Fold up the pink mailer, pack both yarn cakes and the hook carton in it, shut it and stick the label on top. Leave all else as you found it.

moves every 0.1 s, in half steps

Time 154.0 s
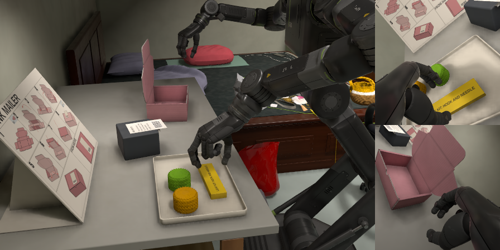C524 R499593651486598489423482439029t515525624i524569625m507568625r490540566l479539559e598563683 L513619462494600499598506518054t515488625i524419625m507419625r490460566l479461559e587536414

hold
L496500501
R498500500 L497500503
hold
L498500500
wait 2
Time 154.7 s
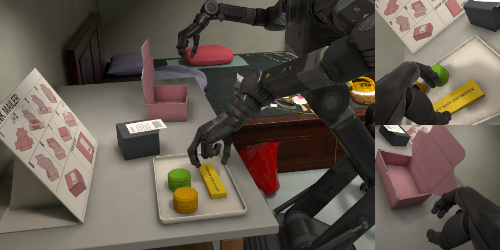C524 R499593651486598489423482439029t515525624i524569625m507568625r490540566l479539559e598563683 L512619463494600499598506518054t515488625i524419625m507419625r490460566l479461559e587536414

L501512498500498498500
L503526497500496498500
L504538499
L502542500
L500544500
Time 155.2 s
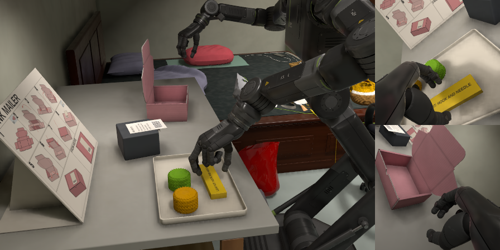C524 R499593651486598489423482439029t515525624i524569625m507568625r490540566l479539559e598563683 L513626462495600499598505520054t515488625i524419625m507419625r490460566l479461559e585540415

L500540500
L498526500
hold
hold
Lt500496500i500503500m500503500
